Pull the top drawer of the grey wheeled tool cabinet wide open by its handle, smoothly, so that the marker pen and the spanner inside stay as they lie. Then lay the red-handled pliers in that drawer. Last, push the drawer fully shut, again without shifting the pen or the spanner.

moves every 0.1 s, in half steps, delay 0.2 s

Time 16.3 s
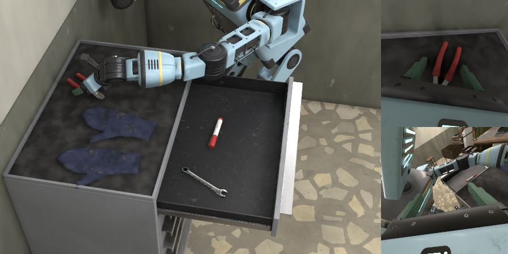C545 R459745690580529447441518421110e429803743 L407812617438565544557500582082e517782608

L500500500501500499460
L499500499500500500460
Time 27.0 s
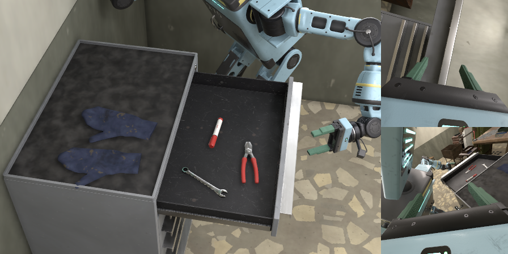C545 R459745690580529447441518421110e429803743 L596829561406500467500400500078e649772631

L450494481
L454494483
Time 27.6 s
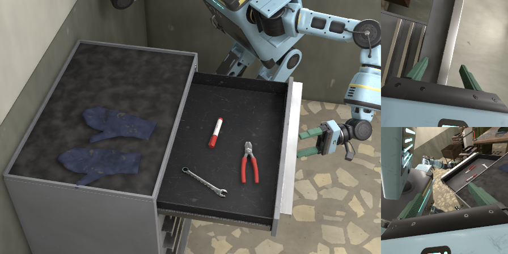C545 R459745690580529447441518421110e429803743 L585828557405500467500400500078e648773628

hold
L501500499
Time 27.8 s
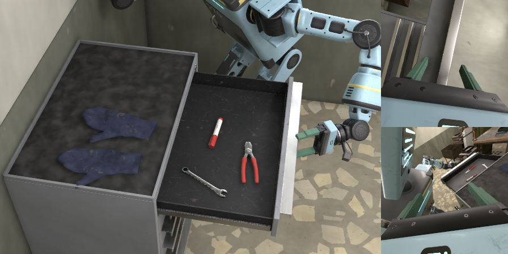C545 R459745690580529447441518421110e429803743 L583828556406500467500400500078e647772628

L500500500500500500460
L500500500500500500460
L500500500500500500460
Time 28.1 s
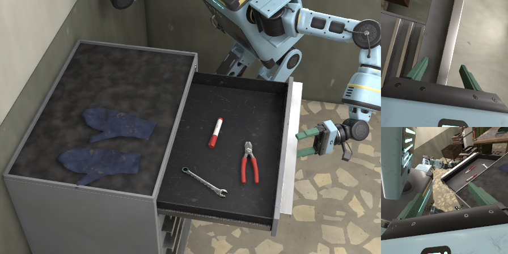C545 R459745690580529447441518421110e429803743 L583827556406500467500400500078e647772628

L500500500500500500460
L500500500500500500460
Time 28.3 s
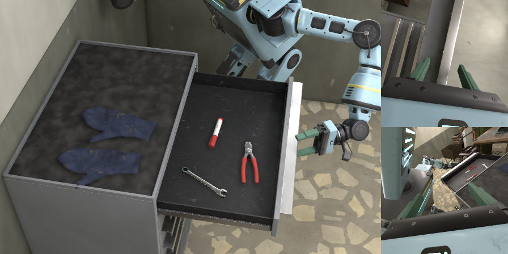C545 R459745690580529447441518421110e429803743 L583827556406500467500400500062e647772627

L500500500500500500467
hold
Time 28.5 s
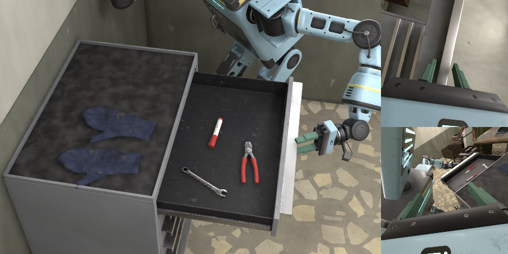C545 R459745690580529447441518421110e429803743 L583827556406500467500400500040e647772627

hold
hold
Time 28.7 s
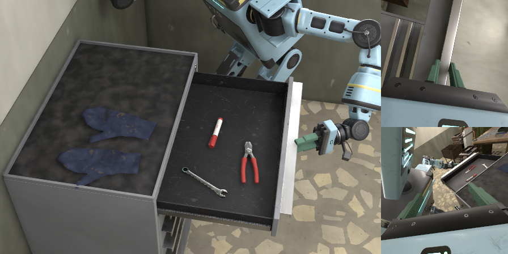C545 R459745691580529447441518421110e429803743 L583827556406499467501400501024e647772628

hold
L496502501
L490502501
L477502505e501504501
L464502506e501504501
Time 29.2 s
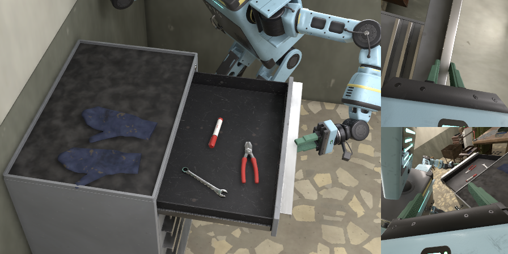C545 R459745691580529447441518421110e429803743 L583827556406499467501400501024e647773628

L452502510e500500500
L442502511e497502494
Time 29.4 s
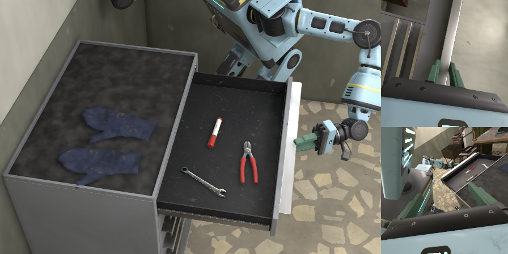C545 R460745690580529447441518421110e429803743 L581827556406499467501400502024e647773628

L432502512e497504494
L425504513504502499500e495510488
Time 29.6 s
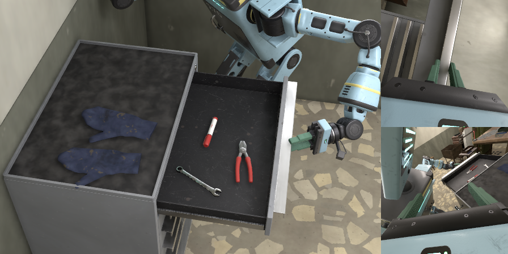C545 R460745691580529447441518421110e429803743 L577827557406499467501400502024e648773628

L417504514e493512487
L416504515
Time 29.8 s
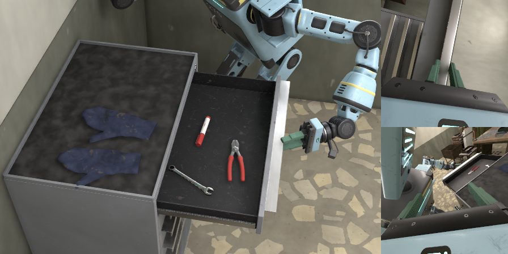C545 R460745691580529447441518421110e429803743 L570827559406499467501400502024e647774627

L415504514
L417506514
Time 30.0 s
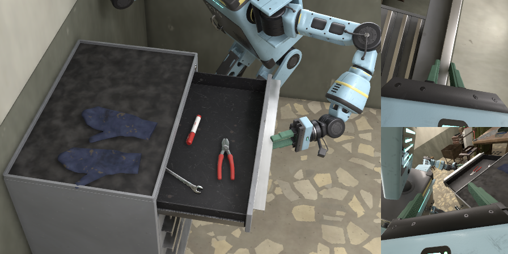C545 R460745691580529447441518421110e429803743 L562827560406499466501400502024e647776626

L417506514
L417506514e480530470
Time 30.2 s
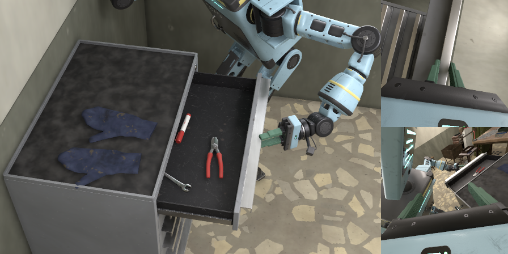C545 R460745691580529447441518421110e429803742 L553827562406499466501400502024e646778624

L415506514e480532470
L417508514
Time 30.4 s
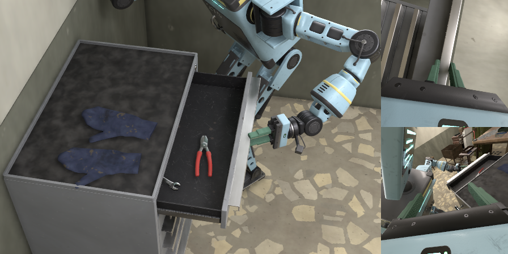C545 R460745691580529447441518421110e429803742 L544826564406498466501400502024e644781621

L417508514
L417508514e455502446
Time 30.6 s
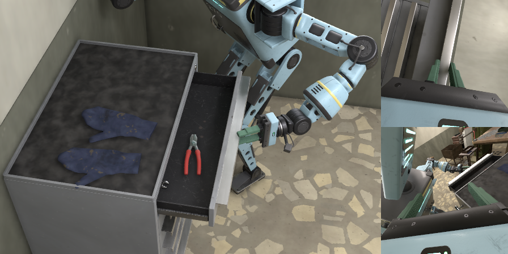C545 R460745691580529447441518421110e429803743 L535826566406498466501400502024e642785618

L419508513e444492440
L419508513e441492443
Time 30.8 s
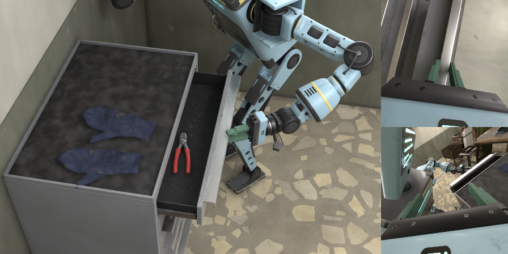C545 R460745691580529447441518421110e429803743 L527826567406498466501400502024e638788614

L425510513
L430510510
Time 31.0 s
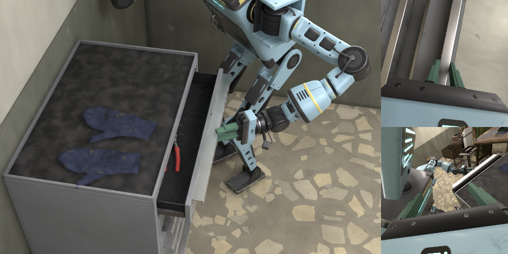C545 R460745691580529447441518421110e429803743 L520826569406498466501400502024e632787608

L440510509
L449510507
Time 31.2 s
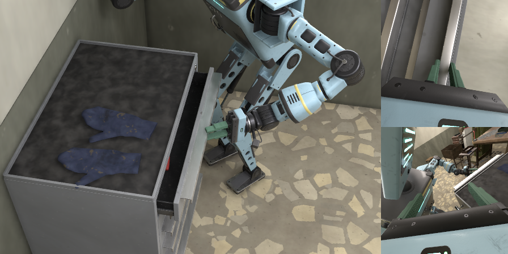C545 R460745691580529447441518421110e429803743 L510826571406498466502400502024e626787602

L459510506
L467510503
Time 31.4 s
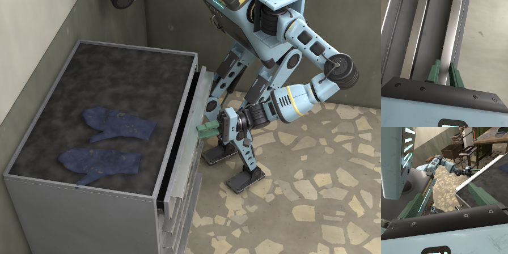C545 R460745691580529447441518421110e429803743 L505826572406498466502400502024e620787598

L477510502
L486510500
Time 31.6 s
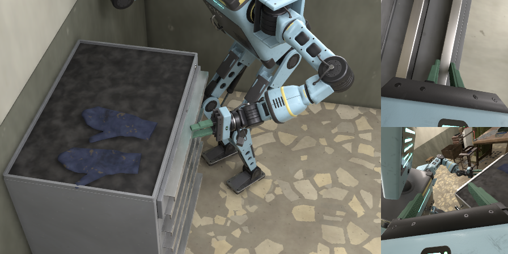C545 R460745691580529447441518421110e429803743 L500826573406498466502400502024e616787596

L490510498
hold
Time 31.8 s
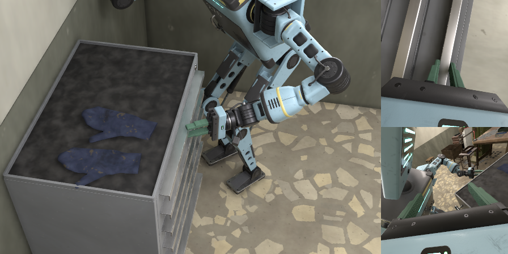C545 R459745691580529447441518421110e429803743 L496826573406498466502400502024e614787594

L489510500
hold
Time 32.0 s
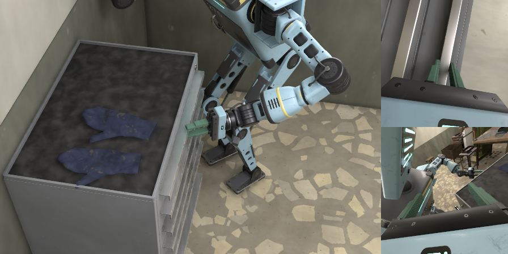C545 R460745691580529447441518421110e429803743 L496826573406498466502400502024e613787594

hold
L490510498504502496536
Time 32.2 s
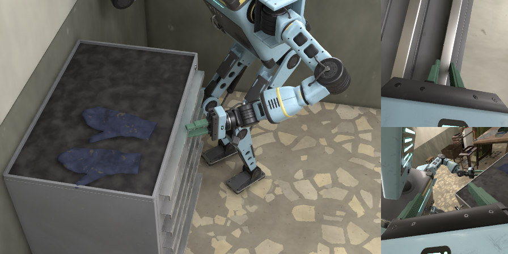C545 R460745691580529447441518421110e429803743 L496826573406498466502400502024e613787594

hold
L496502496
